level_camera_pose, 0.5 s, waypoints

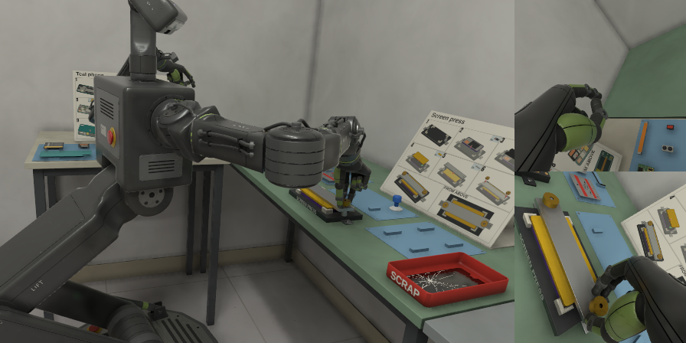R 251 349 990, 4 100 -1, 52 -1 85, 27, tips 17 27 124, 24 66 124, 7 72 126, -10 42 57, -22 41 52. L -282 172 1601, 17 94 30, -49 34 -80, 0, tips 33 -78 94, 29 -110 121, 5 -40 64, -10 -37 59, -22 -38 55. Base. Camera 403, 2 28 96, 100 -8 0
R563587498504600499552499585027t500500500i500500500m500500500r500500500l500500500 L430543650517594530451534420000t500500500i500500500m500500500r500500500l500500500 B500500500

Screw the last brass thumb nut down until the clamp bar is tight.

R563587498504600499468502595024t498499500i500498501m499494500r500497510l501498508 Lt500500501
